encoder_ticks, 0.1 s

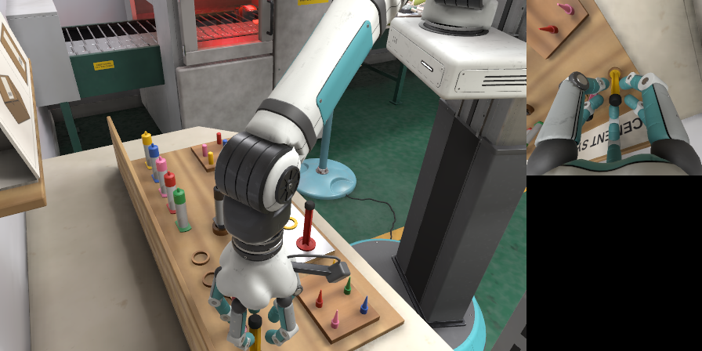R joints -49 73 48 0 59 26, 532 541 111, 0 0 -100, 92 39 0, 36, tips 0 -26 146, 25 -8 146, 15 21 147, -16 21 146, -25 -8 147. Torso joints 789. Base. Camera 554 879 588, -7 -82 -56, -100 8 1
1492,2879,2596,2047,2716,2341,36,0,-26,146,25,-8,146,15,21,147,-16,21,146,-25,-8,147,789,0,0,2048

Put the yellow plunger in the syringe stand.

1492,2883,2594,2047,2713,2341,36,0,-27,146,25,-8,146,15,21,146,-16,21,146,-25,-8,147,789,0,0,2048
